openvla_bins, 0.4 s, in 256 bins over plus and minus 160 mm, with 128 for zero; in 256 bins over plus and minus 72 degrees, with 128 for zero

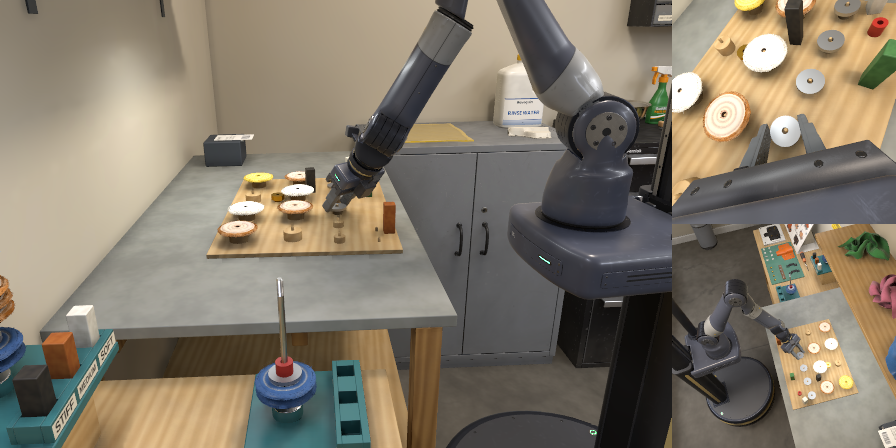R 2 -46 1157, -41 55 73, 75 -26 61, 40. Base. Camera 1302, -2 -93 -36

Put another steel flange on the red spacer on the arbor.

127 116 123 128 128 128 72 128 128 128
